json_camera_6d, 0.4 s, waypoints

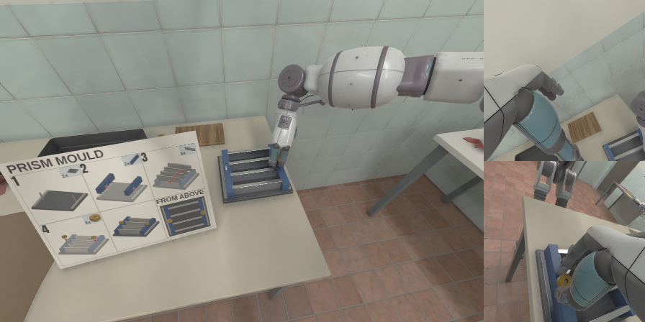R 136 -8 670, 1 66 75, -41 69 -60, 20, tips 20 35 153, 31 75 155, 6 75 154. L -36 -358 294, 0 66 75, 20 74 -64, 119, tips 22 14 152, 30 -130 154, 6 -130 154. Base. Head -11 49. Camera 574, 0 -66 -75
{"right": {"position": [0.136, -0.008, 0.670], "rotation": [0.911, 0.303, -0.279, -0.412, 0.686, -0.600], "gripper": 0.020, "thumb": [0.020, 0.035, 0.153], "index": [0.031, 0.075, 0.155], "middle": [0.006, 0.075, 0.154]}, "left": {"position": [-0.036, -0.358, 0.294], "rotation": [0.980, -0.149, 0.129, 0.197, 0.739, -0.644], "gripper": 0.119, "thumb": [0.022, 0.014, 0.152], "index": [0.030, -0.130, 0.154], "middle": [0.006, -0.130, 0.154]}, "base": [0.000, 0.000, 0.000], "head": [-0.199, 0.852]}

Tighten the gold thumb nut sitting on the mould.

{"right": {"position": [0.134, -0.006, 0.669], "rotation": [0.568, 0.615, -0.547, -0.823, 0.424, -0.378], "gripper": 0.005, "thumb": [0.024, 0.061, 0.145], "index": [0.030, 0.058, 0.149], "middle": [0.007, 0.067, 0.151]}, "left": {"position": [-0.036, -0.358, 0.294], "rotation": [0.980, -0.149, 0.129, 0.198, 0.737, -0.646], "gripper": 0.119, "thumb": [0.022, 0.014, 0.152], "index": [0.030, -0.130, 0.154], "middle": [0.006, -0.130, 0.154]}, "base": [0.000, 0.000, 0.000], "head": [-0.198, 0.853]}
